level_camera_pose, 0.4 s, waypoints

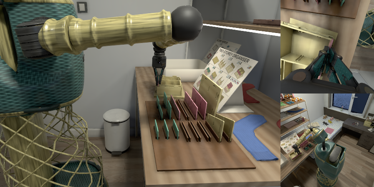R 115 374 1164, 1 100 -1, -99 1 12, 4. Base. Camera 460, 0 37 93, 100 -1 0
R529594541501600499401501512004 B500500500

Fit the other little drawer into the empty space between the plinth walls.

R528598541501600500401501512000
